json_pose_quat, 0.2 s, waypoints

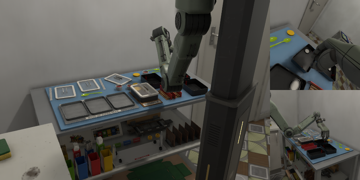R 415 -446 951, 0 1 -100, -39 -92 -1, 16, tips 20 39 149, 31 73 150, 8 74 150, -14 49 80. Base. Camera -414 986 1599, 55 -70 -45, -78 -62 1
{"arm": {"position": [0.415, -0.446, 0.951], "rotation": [0.005, -0.979, 0.202, 0.001], "gripper": 0.016, "thumb": [0.020, 0.039, 0.149], "index": [0.031, 0.073, 0.150], "middle": [0.008, 0.074, 0.150], "ring": [-0.014, 0.049, 0.080]}, "base": [0.000, 0.000, 0.000]}

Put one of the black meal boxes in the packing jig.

{"arm": {"position": [0.400, -0.496, 0.947], "rotation": [0.001, -0.971, 0.240, 0.001]}, "base": [0.000, 0.000, -0.001]}
